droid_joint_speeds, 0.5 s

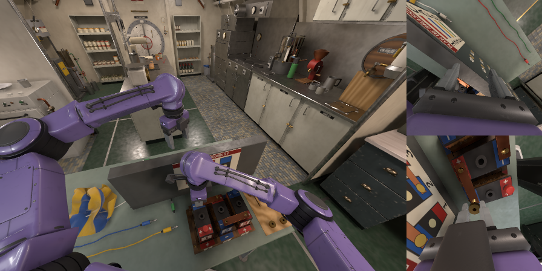R joints 67 3 107 102 -56 -140 -143, 357 85 169, 0 0 -100, -95 -33 0, 26. L joints 117 46 80 97 -30 -120 -27, 502 198 323, 0 0 -100, 88 -48 0, 66. Torso joints 818. Base. Head 12 41. Camera 133 18 693, 74 16 -65, 21 -98 0

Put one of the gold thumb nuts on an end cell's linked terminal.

[-0.11, 0.01, -0.01, -0.01, -0.12, 0.01, -0.05, 0.88, 0.00, 0.00, 0.00, 0.00, 0.00, 0.00, 0.00, 0.30, 0.000, 0.000, 0.000, 0.000, 0.00, 0.00]
